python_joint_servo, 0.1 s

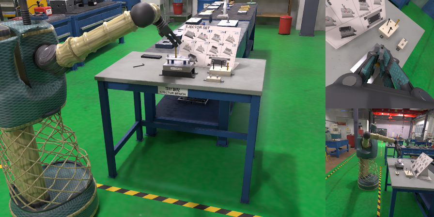R joints 130 48 53 105 74 77 91, 840 -353 217, 52 -37 -77, -58 -81 0, 12. Torso joints 551. Base. Camera -621 -1765 706, 62 66 -42, 72 -69 -3
arm.servo_j([2.274, 0.830, 0.920, 1.831, 1.285, 1.335, 1.583])
arm.gripper.move(0.012)
torso.move(0.551)
base.move(0.000, 0.000, 0.000)

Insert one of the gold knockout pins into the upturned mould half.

arm.servo_j([2.269, 0.831, 0.917, 1.836, 1.278, 1.331, 1.591])
arm.gripper.move(0.000)
